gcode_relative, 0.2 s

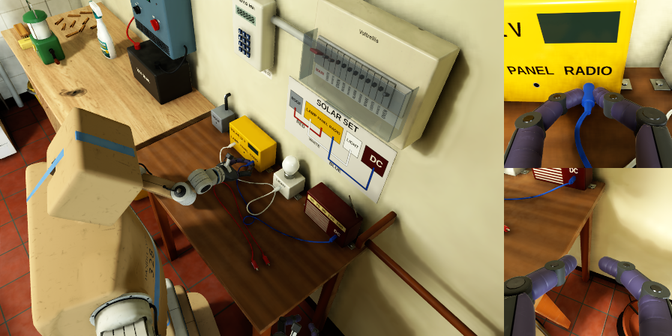R 418 -291 116, 69 50 -52, 57 -82 -2, 22, tips 0 -20 146, 0 19 147. L 528 348 39, 90 31 -31, 33 -94 0, 6, tips 0 12 146, 0 -11 146. Base. Camera 145 -583 1140, 26 61 -75, 92 -39 0

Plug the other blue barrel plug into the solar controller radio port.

T1 G91 G1 X0.0 Y0.0 Z0.0 A0.0 B0.0 C0.0 S21.6
T2 G91 G1 X5.9 Y1.7 Z0.1 A0.0 B0.0 C0.0 S0.0
T2 M100 (thumb) 0.0 -6.5 -5.3
T2 M100 (index) 0.0 9.0 -9.2
